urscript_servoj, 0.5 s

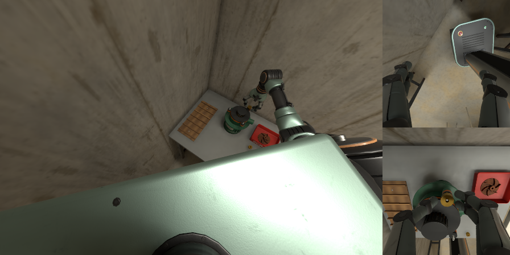R joints 17 35 74 34 -94 127, 487 -487 195, 0 1 -100, -72 -70 0, 32, tips 0 -25 145, 12 24 146, -12 24 147. L joints -58 10 116 6 -58 80, 70 275 53, 0 0 -100, -27 -96 0, 126, tips 0 75 146, 12 -74 147, -12 -74 147. Torso joints 907. Base. Camera 111 -15 867, 42 -10 -90, -23 -97 0
servoj([0.2995, 0.6093, 1.2902, 0.5852, -1.6385, 2.2114]) # right
rq_move(191) # right
set_thumb([0.000, -0.025, 0.145]) # right
set_index([0.012, 0.024, 0.146]) # right
set_middle([-0.012, 0.024, 0.147]) # right
servoj([-1.0062, 0.1766, 2.0159, 0.1101, -1.0052, 1.3893]) # left
rq_move(0) # left
set_thumb([0.000, 0.075, 0.146]) # left
set_index([0.012, -0.074, 0.147]) # left
set_middle([-0.012, -0.074, 0.147]) # left
set_torso([0.907])
set_base([0.000, 0.000, 0.0000])

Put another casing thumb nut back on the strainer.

servoj([0.2767, 0.6550, 1.3906, 0.6389, -1.7053, 2.2001]) # right
rq_move(189) # right
set_index([0.012, 0.025, 0.147]) # right
set_middle([-0.012, 0.025, 0.147]) # right
set_thumb([0.000, 0.075, 0.145]) # left
